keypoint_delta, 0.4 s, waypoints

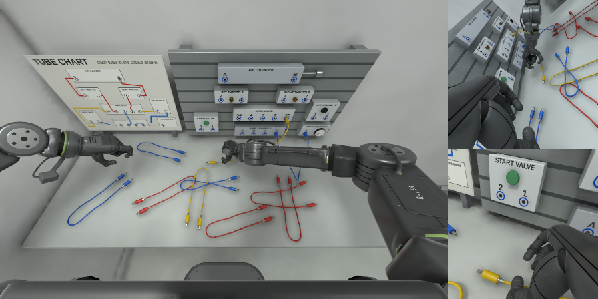R -8 565 412, -53 85 -1, -1 0 100, 14, tips 15 21 91, 14 59 92, 6 36 63, -9 34 55, -18 33 50. L -305 418 291, 7 98 16, -87 14 -47, 14, tips 14 -21 91, 14 -58 91, 5 -36 63, -8 -34 56, -18 -33 50. Base. Head 0 52. Camera 613, 0 78 62, 100 0 0

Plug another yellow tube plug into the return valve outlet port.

R465527500500501504500501495t500503499i501495499m500501499r500500500l500500499 L500500500496501498503500502t500501500i500500500m500500500r500500500l500500500 B500500500 E500499
